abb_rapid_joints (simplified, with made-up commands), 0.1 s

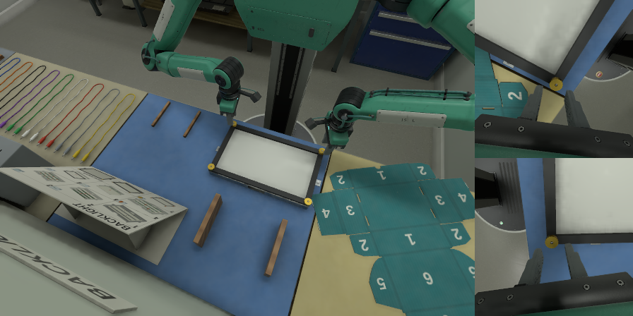R joints 18 35 -63 136 -146 109 157, 283 -122 849, 0 0 -100, 99 15 0, 35. L joints 77 55 -127 140 47 -68 -155, 283 228 849, 0 0 -100, -95 -32 1, 35. Torso joints 712. Base. Camera 793 131 1549, -44 -21 -87, -38 93 -3
T_ROB_R: MoveAbsJ [18.3,34.8,-62.9,136.2,-146.4,109.3,157.4], v10, fine, tool0;
T_ROB_R: g_MoveTo 35.3;
T_ROB_L: MoveAbsJ [77.5,54.8,-126.6,140.2,46.9,-68.2,-154.6], v10, fine, tool0;
T_ROB_L: g_MoveTo 35.4;
Set_torso [711.6];
Set_base [0.0,0.0,0.0];

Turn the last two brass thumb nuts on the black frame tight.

T_ROB_R: MoveAbsJ [20.2,37.8,-58.2,137.5,-141.0,109.9,155.4], v200, fine, tool0;
T_ROB_L: MoveAbsJ [81.7,60.2,-124.8,140.1,53.0,-68.2,-155.1], v300, fine, tool0;
Set_base [0.1,0.1,0.0];
